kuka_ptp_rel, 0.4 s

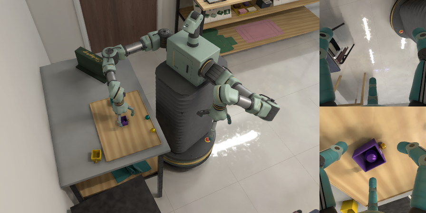R joints 88 21 -93 88 -121 104 115, 518 -68 59, -6 3 -100, -15 99 3, 99, tips 0 -58 147, 49 28 147, -50 29 147. L joints 148 79 -110 117 -134 161 -119, 300 428 309, 0 0 -100, 0 -100 0, 142, tips 0 82 147, 71 -41 147, -71 -41 147. Torso joints 285. Base. Camera 1040 835 1467, -42 -46 -79, -74 67 1

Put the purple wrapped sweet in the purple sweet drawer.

R: PTP_REL {A1 2.06, A2 0.58, A3 -2.54, A4 1.94, A5 0.82, A6 1.91, A7 -5.68}
R: GRIP(106.4)
R: SET_thumb({thumb_x 0.0, thumb_y -2.4, thumb_z 0.3})
R: SET_index({index_x 3.0, index_y 1.6, index_z 0.2})
R: SET_middle({middle_x -1.7, middle_y 0.9, middle_z 0.3})
